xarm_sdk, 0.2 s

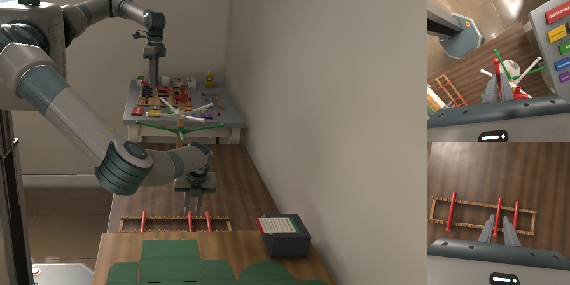R 560 -135 75, 1 34 -94, 100 -2 0, 25. L 416 375 368, 1 -1 -100, 32 95 -1, 11. Base. Camera 439 -1296 803, 14 92 -38, 99 -12 8
right.set_servo_cartesian([559.9, -135.4, 74.6, 180.0, -20.1, 88.9])
right.set_gripper_position(164)
left.set_servo_cartesian([416.4, 375.2, 367.6, -179.5, 0.5, 161.1])
left.set_gripper_position(71)
base.move(0.0, 0.0, 0.0)

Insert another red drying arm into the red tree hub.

right.set_servo_cartesian([559.7, -135.3, 74.6, 180.0, -20.1, 88.9])
left.set_servo_cartesian([408.1, 440.5, 369.2, -179.7, -0.6, 152.1])
left.set_gripper_position(0)
base.move(0.1, 0.0, 0.0)
